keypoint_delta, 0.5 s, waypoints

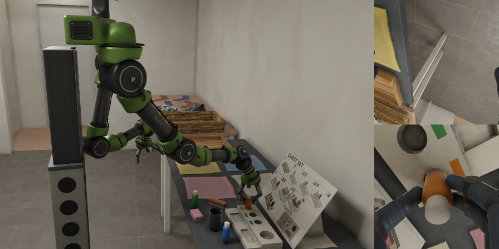R 312 757 1358, 0 100 0, -98 0 21, 23, tips 0 -21 145, 12 18 146, -12 19 147. L -195 684 1699, 22 88 43, -92 33 -21, 126, tips 0 75 145, 12 -74 147, -12 -74 147. Base. Camera 1632, 1 28 96, 100 -3 0

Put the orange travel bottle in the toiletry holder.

R500500501509501496492501500t500495500i500505500m500505500 L500500499 B500500500
